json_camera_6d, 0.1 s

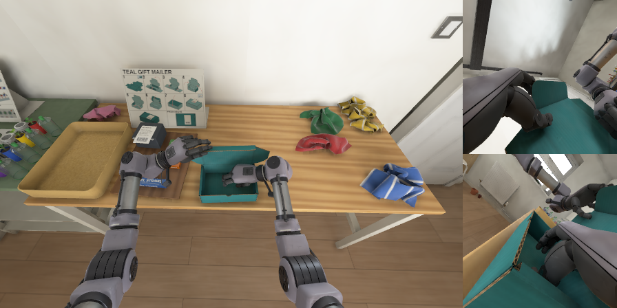R 3 130 768, -42 42 81, -91 -24 -35, 41, tips 16 21 120, 23 76 125, 5 77 126, -11 40 66, -27 37 60. L -92 -17 650, 87 -21 45, -35 37 86, 43, tips 19 -20 124, 23 -79 125, 5 -77 125, -11 -40 66, -27 -38 59. Base. Head 0 52. Camera 1529, 0 -62 -79
{"right": {"position": [0.003, 0.130, 0.768], "rotation": [-0.045, 0.878, -0.477, -0.907, -0.235, -0.348], "gripper": 0.041, "thumb": [0.016, 0.021, 0.120], "index": [0.023, 0.076, 0.125], "middle": [0.005, 0.077, 0.126], "ring": [-0.011, 0.040, 0.066], "little": [-0.027, 0.037, 0.060]}, "left": {"position": [-0.092, -0.017, 0.650], "rotation": [0.346, 0.905, -0.246, -0.354, 0.369, 0.859], "gripper": 0.043, "thumb": [0.019, -0.020, 0.124], "index": [0.023, -0.079, 0.125], "middle": [0.005, -0.077, 0.125], "ring": [-0.011, -0.040, 0.066], "little": [-0.027, -0.038, 0.059]}, "base": [0.000, 0.000, 0.000], "head": [-0.001, 0.907]}

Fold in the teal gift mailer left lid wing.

{"right": {"position": [0.004, 0.139, 0.772], "rotation": [-0.046, 0.873, -0.486, -0.905, -0.242, -0.349], "gripper": 0.053, "thumb": [0.019, 0.008, 0.122], "index": [0.023, 0.077, 0.125], "middle": [0.005, 0.077, 0.126], "ring": [-0.012, 0.040, 0.066], "little": [-0.027, 0.038, 0.059]}, "left": {"position": [-0.087, 0.001, 0.663], "rotation": [0.339, 0.939, -0.055, -0.371, 0.187, 0.910], "gripper": 0.045, "thumb": [0.012, -0.016, 0.124], "index": [0.023, -0.075, 0.124], "middle": [0.005, -0.077, 0.125], "ring": [-0.012, -0.041, 0.065], "little": [-0.027, -0.038, 0.059]}, "base": [0.000, 0.000, 0.000], "head": [-0.001, 0.907]}
